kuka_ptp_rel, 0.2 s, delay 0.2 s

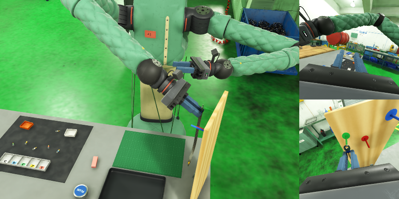R joints 128 16 -131 93 17 10 -73, 882 165 359, 36 80 -48, 91 -42 -1, 11. L joints 75 66 -75 131 31 10 56, 638 98 379, 29 -94 19, -95 -30 -2, 32. Torso joints 654. Camera 1516 42 925, -77 -5 -64, -7 100 0

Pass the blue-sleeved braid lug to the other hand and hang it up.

R: PTP_REL {A1 -0.31, A2 -0.45, A3 0.11, A4 -0.52, A5 -0.04, A6 -0.02, A7 0.12}
R: GRIP(0.1)
